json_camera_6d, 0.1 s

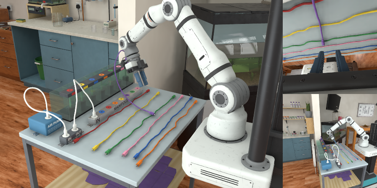R 9 -52 1408, 35 94 -1, 66 -24 71, 26. Camera 671, 2 -91 -42
{"arm": {"position": [0.009, -0.052, 1.408], "rotation": [-0.661, 0.256, 0.706, 0.663, -0.241, 0.708], "gripper": 0.026}}

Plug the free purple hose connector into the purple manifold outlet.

{"arm": {"position": [0.021, 0.000, 1.385], "rotation": [-0.565, 0.399, 0.722, 0.690, -0.251, 0.679], "gripper": 0.026}}
